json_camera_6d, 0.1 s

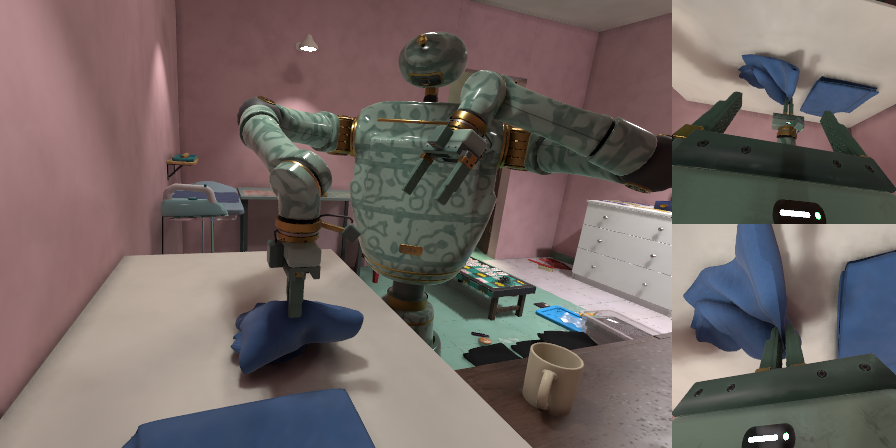R -69 136 570, -8 96 26, 32 27 -91, 7. L 163 -60 641, -54 84 5, 28 23 -93, 110. Base. Camera 1227, 7 -97 -22
{"right": {"position": [-0.069, 0.136, 0.570], "rotation": [0.944, -0.008, 0.330, 0.320, 0.275, -0.907], "gripper": 0.007}, "left": {"position": [0.163, -0.060, 0.641], "rotation": [0.794, 0.492, 0.357, 0.278, 0.229, -0.933], "gripper": 0.110}, "base": [0.000, 0.000, 0.000]}

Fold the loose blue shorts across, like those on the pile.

{"right": {"position": [-0.066, 0.151, 0.561], "rotation": [0.943, -0.004, 0.332, 0.314, 0.331, -0.890], "gripper": 0.006}, "left": {"position": [0.163, -0.060, 0.641], "rotation": [0.793, 0.493, 0.357, 0.277, 0.230, -0.933], "gripper": 0.110}, "base": [0.000, 0.000, -0.001]}
